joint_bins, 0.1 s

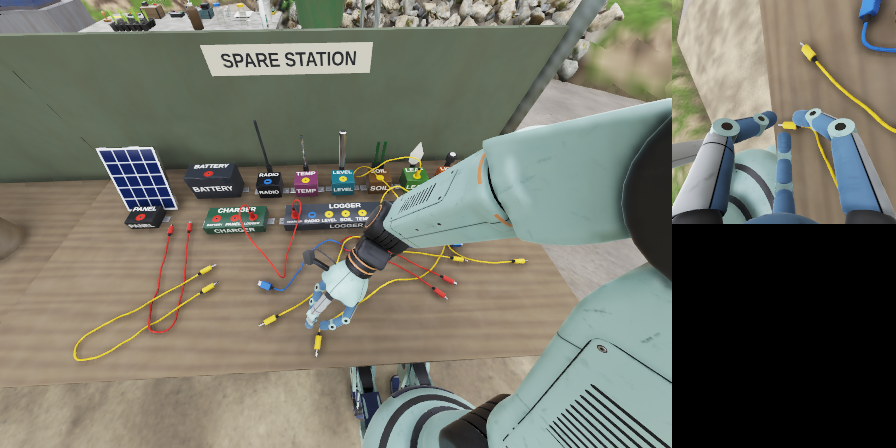R joints -18 4 137 49 57 29, 173 242 76, -43 57 -70, 48 -51 -71, 22, tips 0 -18 147, 17 10 147, -17 10 147. Torso joints 141. Base. Head -3 54. Camera 57 206 582, 58 -3 -81, -5 -100 0

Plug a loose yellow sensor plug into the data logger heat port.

122 130 123 137 122 137 37 128 128 128 128 128 128 128 128 128 128 128 128 128 128 128
